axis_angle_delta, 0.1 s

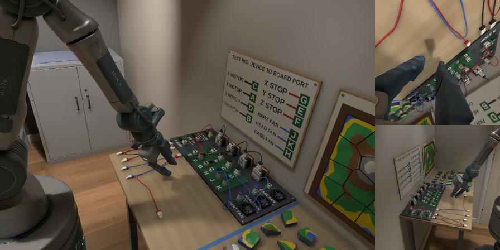R 452 198 78, 44 26 -86, 44 77 46, 29. Base. Camera 431 -500 628, 9 87 -49, 100 -8 5

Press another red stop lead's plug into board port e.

position: 0.6 1.9 -0.1; rotation: 0.72 0.06 -0.69 16.6
base: 0.0 0.0 0.0
